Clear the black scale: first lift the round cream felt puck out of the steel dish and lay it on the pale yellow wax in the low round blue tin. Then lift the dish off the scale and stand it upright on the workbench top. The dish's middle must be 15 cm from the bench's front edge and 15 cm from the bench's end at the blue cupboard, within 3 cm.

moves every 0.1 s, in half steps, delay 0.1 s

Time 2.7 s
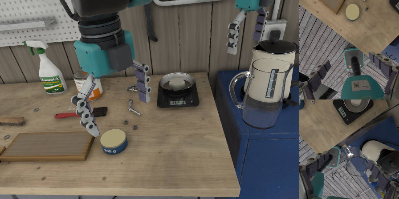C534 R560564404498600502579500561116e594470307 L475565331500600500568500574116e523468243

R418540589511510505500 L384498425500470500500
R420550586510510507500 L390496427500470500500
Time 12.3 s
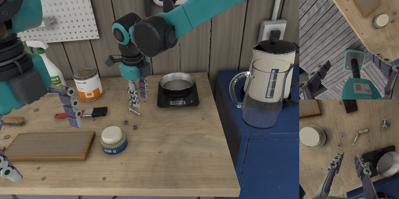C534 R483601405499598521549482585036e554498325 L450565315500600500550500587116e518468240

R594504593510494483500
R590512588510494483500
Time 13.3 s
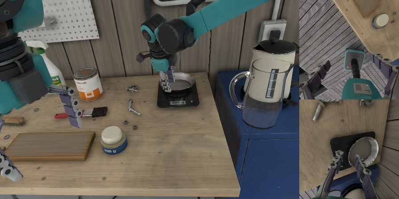C534 R509607432514594531539466585036e559505335 L450565315500600500550500587116e518468240

hold
hold
R502512504
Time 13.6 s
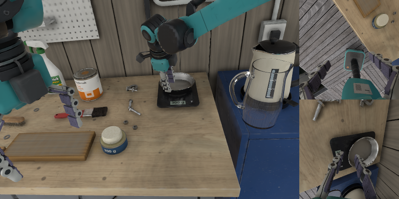C534 R509607432514594531539466585036e559505335 L450565315500600500550500587116e518468240

R505528511
R507540515
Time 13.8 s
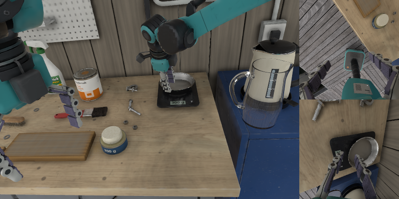C534 R509607432514594531539466585036e559505335 L450565315500600500550500587116e518468240

R507542515
R508538513
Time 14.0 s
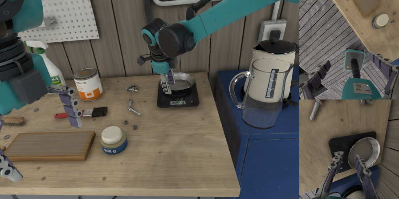C534 R509611433514594531539466585036e558508337 L450565315500600500550500587116e518468240

R507532510
R505520506
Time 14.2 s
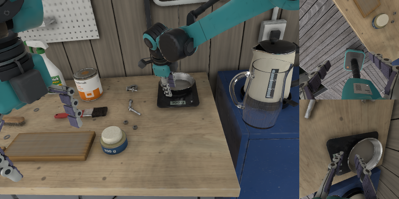C534 R510615435514594531539466585036e558511339 L450565315500600500550500587116e518468240

hold
hold
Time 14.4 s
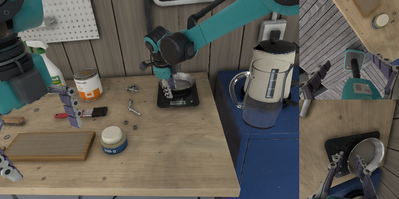C534 R510617435514594531539466585036e558512339 L450565315500600500550500587116e518468240

R501498498500500500464
hold
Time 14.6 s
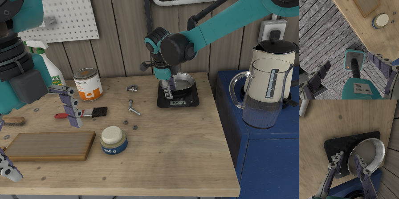C534 R510617435514594531539466585036e558512339 L450565315500600500550500587116e518468240

hold
hold
hold
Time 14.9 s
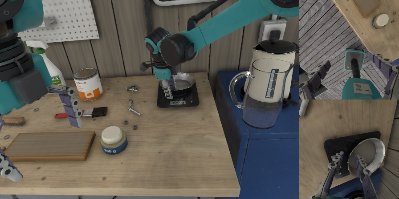C534 R510618436514594531539466585036e558513340 L450565315500600500550500587116e518468240

hold
hold
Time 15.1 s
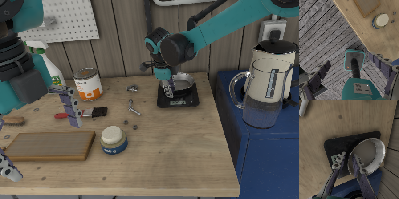C534 R510618436514594531539466585004e558513340 L450565315500600500550500587116e518468240

hold
hold
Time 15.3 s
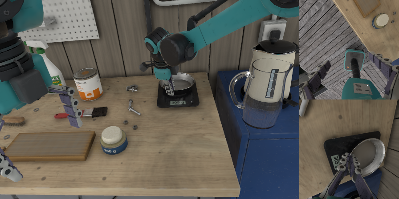C534 R510618436514594531539466585004e558513340 L450565315500600500550500587116e518468240

hold
R500480497
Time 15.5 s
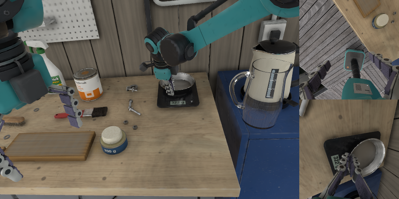C534 R510618436514594531539466585004e558513340 L450565315500600500550500587116e518468240

R499462494
R500444483
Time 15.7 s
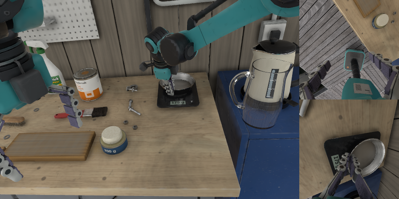C534 R510617436514594531539466585004e558512339 L450565315500600500550500587116e518468240

R498438464
R493448434
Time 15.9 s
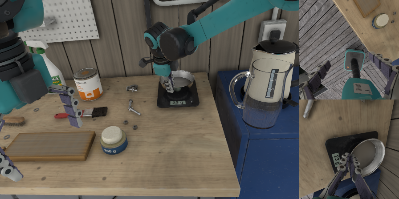C534 R510611434514594531540466585004e559508337 L450565315500600500550500587116e518468240

R491466405501500498500
R487482383
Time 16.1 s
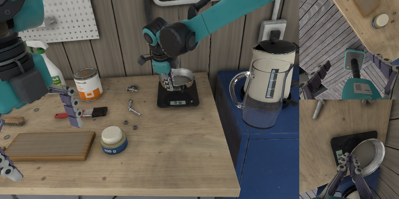C534 R510608429514594531540466585004e559505335 L450565315500600500550500587116e518468240

R486492370
R486494363
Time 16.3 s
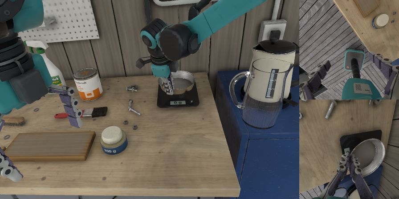C534 R509608419514594531540466585004e559500331 L450565315500600500550500587116e518468240

R486496363
R488496361
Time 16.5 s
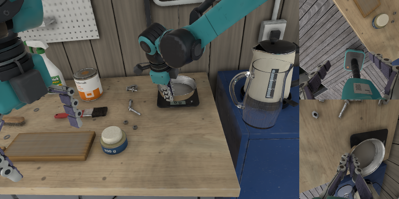C534 R507608405514594531540466585004e559493323 L450565315500600500550500587116e518468240

R486496363
R486496363
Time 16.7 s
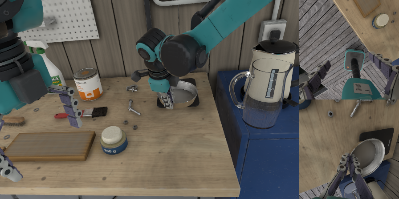C534 R506608397514594531540466585004e559491320 L450565315500600500550500587116e518468240

R486496363
R486498363
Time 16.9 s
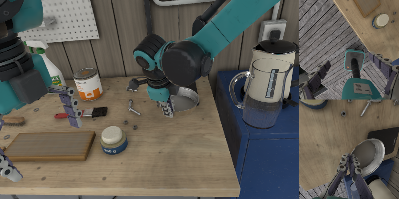C534 R505608386514594531540466585004e559487315 L450565315500600500550500587116e518468240

R487502366
R488514381
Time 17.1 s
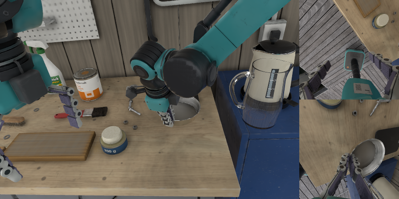C534 R504608375514594531540466585004e559485310 L450565315500600500550500587116e518468240

R490526400
R491532425
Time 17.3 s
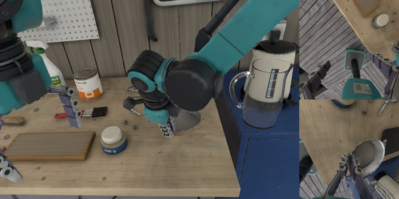C534 R503610363514594531539466585004e557483305 L450565315500600500550500587116e518468240

R494532447
R498520469
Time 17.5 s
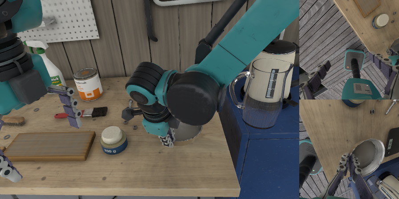C534 R503613358514594531539466585004e555484304 L450565315500600500550500587116e518468240

hold
hold
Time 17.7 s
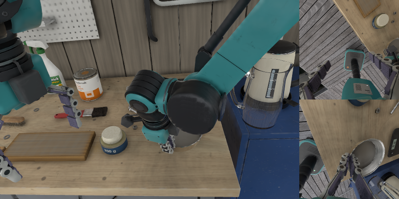C534 R502614356514594531540466585004e555485303 L450565315500600500550500587116e518468240

hold
hold
hold
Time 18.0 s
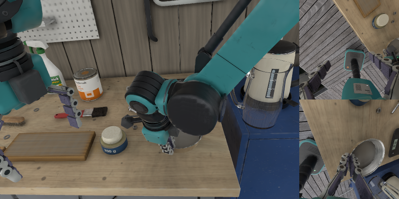C534 R502615356514594531540466585004e554485303 L450565315500600500550500587116e518468240

R503496500503500500500
hold
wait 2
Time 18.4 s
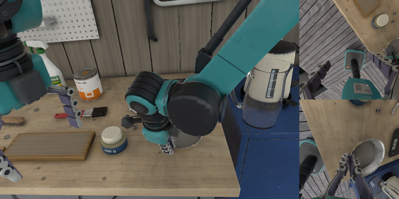C534 R503615356514594531540466585004e554485303 L450565315500600500550500587116e518468240

R503510500
R506524499
R506530499503498500500
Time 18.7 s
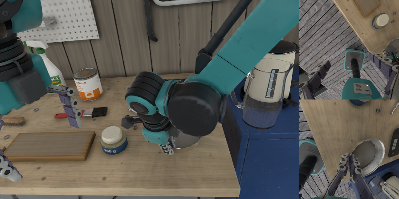C534 R503615356514594531540466585004e554485303 L450565315500600500550500587116e518468240

R504526501
R503520500
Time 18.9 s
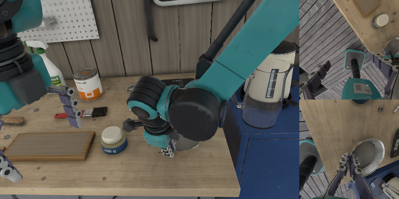C534 R503619356514594531539466585004e552488305 L450565315500600500550500587116e518468240

R503518500500500500530
hold
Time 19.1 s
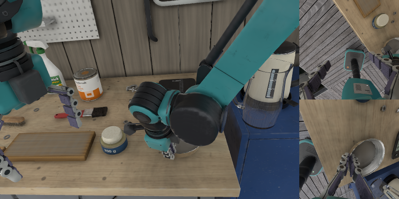C534 R503621356514594532539465585004e550489305 L450565315500600500550500587116e518468240

hold
hold
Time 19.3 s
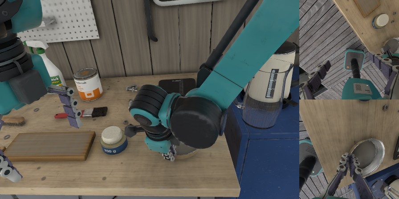C534 R503622356514594531539466585019e550489306 L450565315500600500550500587116e518468240

hold
hold
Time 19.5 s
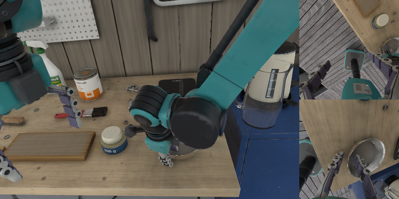C534 R503622356514594531539466585036e550489306 L450565315500600500550500587116e518468240

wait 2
R499476492
R495452482
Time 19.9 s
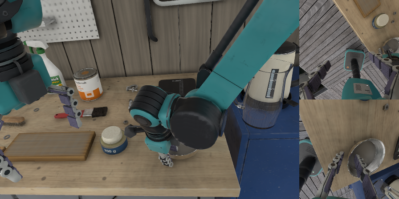C534 R503622356514594532539465585036e550489306 L450565315500600500550500587116e518468240

R490422473
R489404468500500500540
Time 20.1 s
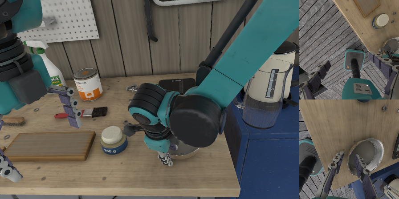C534 R502618355514594531539466585036e553486303 L450565315500600500550500587116e518468240

R487396466500500500540
R487396466500500500540
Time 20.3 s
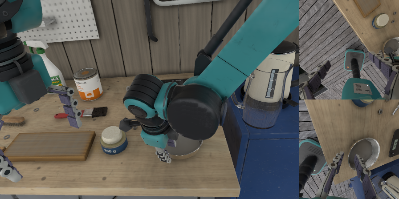C534 R501610352514594531539466585036e558481299 L450565315500600500550500587116e518468240

R489408470500500500540
R491424474500500500540
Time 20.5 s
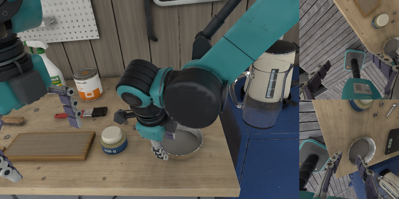C534 R500602349514594531539466586071e562477296 L450565315500600500550500587116e518468240

R495452482500500500536
R499474492
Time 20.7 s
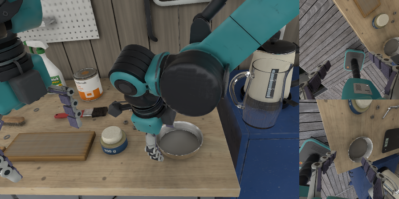C534 R499597348514594531539466586091e564476295 L450565315500600500550500587116e518468240

hold
hold
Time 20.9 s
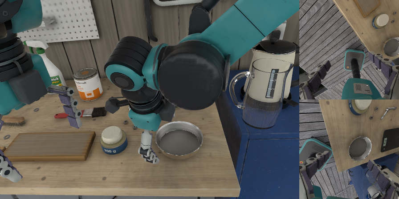C534 R499594347514594531539466586116e565475293 L450565315500600500550500587116e518468240

hold
hold
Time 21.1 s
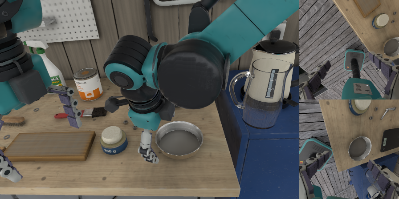C534 R499594347514594531539466586116e565475293 L450565315500600500550500587116e518468240

hold
hold
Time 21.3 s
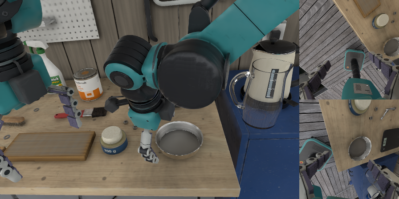C534 R499594347514594531539466586116e565475293 L450565315500600500550500587116e518468240

hold
hold
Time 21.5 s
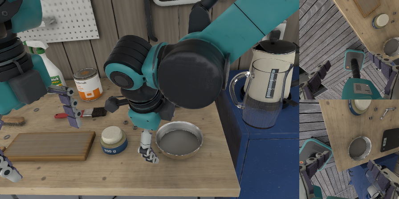C534 R499594347514594531539466586116e565475293 L450565315500600500550500587116e518468240

hold
hold
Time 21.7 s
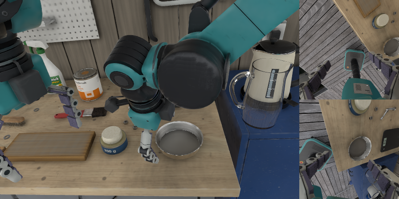C534 R499594347514594531539466586116e565475293 L450565315500600500550500587116e518468240

done
